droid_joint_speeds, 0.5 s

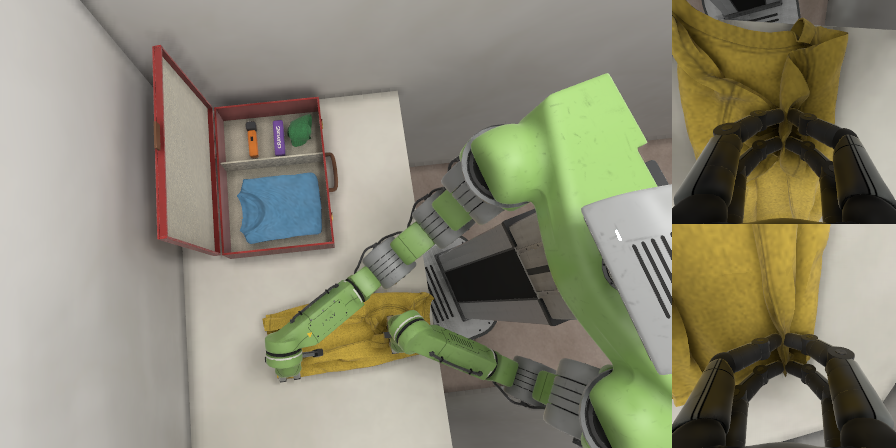R joints -17 15 26 59 154 107 86, 583 -1 25, 14 20 -97, 20 95 23, 0, tips 18 -9 144, 18 6 143, -18 8 144, -18 -8 143. L joints -43 -34 42 101 120 143 61, 276 34 30, 2 7 -100, 25 97 7, 0, tips 19 10 144, 18 -7 143, -18 -8 143, -18 8 144. Torso joints 749. Base. Camera 403 -88 1257, -6 -18 -98, -93 36 -1

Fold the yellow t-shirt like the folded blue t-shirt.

[0.00, -0.01, 0.01, 0.01, -0.01, 0.02, -0.01, 1.00, 0.000, -0.016, 0.010, 0.000, 0.019, 0.013, 0.000, 0.022, 0.015, 0.000, -0.022, 0.015, 0.00, -0.01, 0.02, 0.00, -0.01, 0.02, -0.01, 1.00, 0.000, 0.018, 0.012, 0.000, -0.024, 0.018, 0.000, -0.024, 0.017, 0.000, 0.024, 0.018, 0.000, 0.000, 0.000, 0.000]
